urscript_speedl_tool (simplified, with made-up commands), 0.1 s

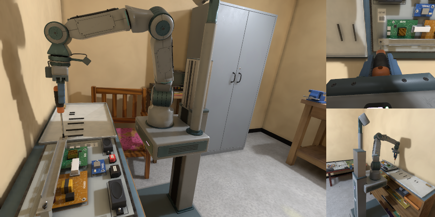R -358 194 639, -2 100 -2, 46 -1 -89, 31. Base. Camera 417, 3 30 95, 100 -9 0

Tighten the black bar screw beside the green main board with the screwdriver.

speedl(in_tool([0.003, 0.014, 0.000, 0.01, 0.00, 2.05]), a=5)
rq_move(204)
set_base([0.000, 0.000, 0.00])
